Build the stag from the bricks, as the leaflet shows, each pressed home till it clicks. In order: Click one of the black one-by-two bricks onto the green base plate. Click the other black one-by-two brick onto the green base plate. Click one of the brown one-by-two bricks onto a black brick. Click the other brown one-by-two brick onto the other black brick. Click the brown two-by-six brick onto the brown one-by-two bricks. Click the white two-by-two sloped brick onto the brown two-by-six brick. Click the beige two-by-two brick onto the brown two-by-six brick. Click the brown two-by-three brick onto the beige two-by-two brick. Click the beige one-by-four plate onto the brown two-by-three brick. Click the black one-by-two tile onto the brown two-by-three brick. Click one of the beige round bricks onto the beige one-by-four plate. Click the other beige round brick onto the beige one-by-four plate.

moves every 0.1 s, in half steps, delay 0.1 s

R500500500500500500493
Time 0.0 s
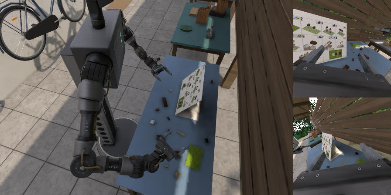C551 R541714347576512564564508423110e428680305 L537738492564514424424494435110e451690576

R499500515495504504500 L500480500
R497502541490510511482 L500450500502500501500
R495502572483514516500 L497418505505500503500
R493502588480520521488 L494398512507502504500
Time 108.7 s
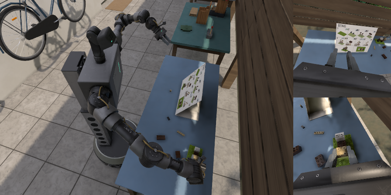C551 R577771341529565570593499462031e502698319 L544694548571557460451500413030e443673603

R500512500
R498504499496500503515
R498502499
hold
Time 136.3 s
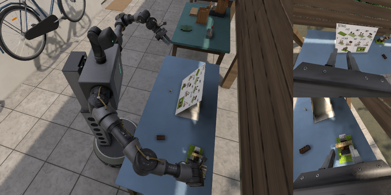C551 R571757335529567569592500461046e491689306 L545694548571557460451500413030e443673603

R391520476505510498500
R390526478505510498500
R394526479504510497500
R393528481505510498500
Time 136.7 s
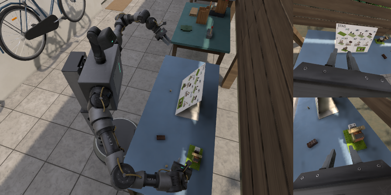C551 R549761330535565568589500454043e461691290 L544694547571557460451500413030e443673603

R396534483505510498500
R415548490505508498500
R440562499504508497500
R473566509503506499500
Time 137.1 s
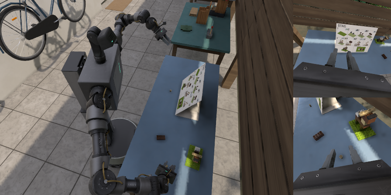C551 R532767327540563567586500449043e448689286 L544694548571557460451500413030e443673603

R495560513
R505536512
hold
R500502500
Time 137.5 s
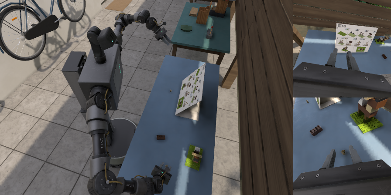C551 R529778329542562567585500447043e448693287 L544694548571557460451500413030e443673603

hold
hold
R507518508500500500495
R510538516500500500487
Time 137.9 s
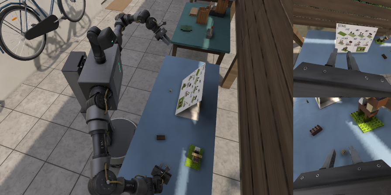C551 R529778329542562567585500447043e449694287 L544694548571557460451500413030e443673603

R508546515
R504538506
R502524501
hold
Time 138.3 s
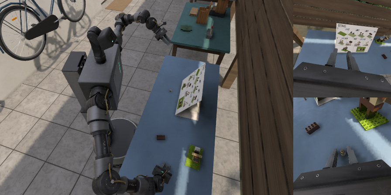C551 R530786332542562567585500447030e452699289 L544694548571557460451500413030e443673603

hold
R499500502500502500478
hold
R500500500500500500500
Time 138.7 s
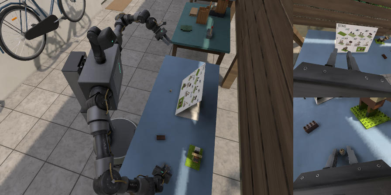C551 R530787332542562567584500446030e452700289 L544694548571557460451500413030e443673603

hold
hold
hold
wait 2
R504470502
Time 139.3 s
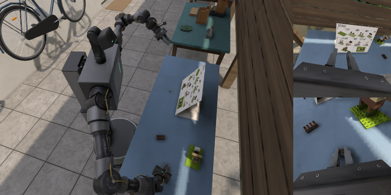C551 R530787332542562567585500447014e452700289 L544694548571557460451500413030e443673603

R515440505
R544420511
R570422522
R591428528
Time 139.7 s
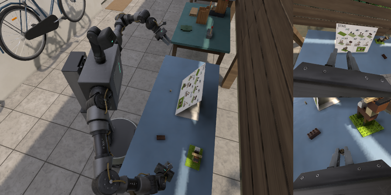C551 R537774334542561567584500447014e453695288 L544694548571557460451500413030e443673603

R599432530
R601434531e576494523
R601436531
R599438530
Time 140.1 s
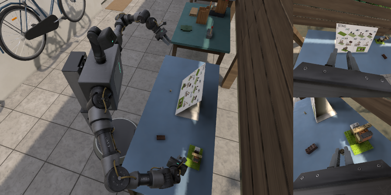C551 R556761340542561567585500447014e467695293 L544694548571557460451500413030e443673603

R595446530
R576470523
R553498516
R526516506
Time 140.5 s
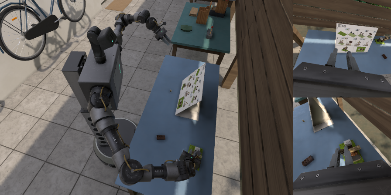C551 R571755344542562567585501447014e478694298 L544694548571557460451500413030e443673603

R510514503
R500510500
R498506499
hold
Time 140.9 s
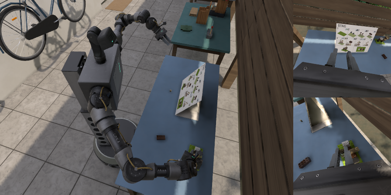C551 R573757345542562567585500447014e482695300 L544694548571557460451500413030e443673603

hold
hold
R500504500
R500506500
R500508500
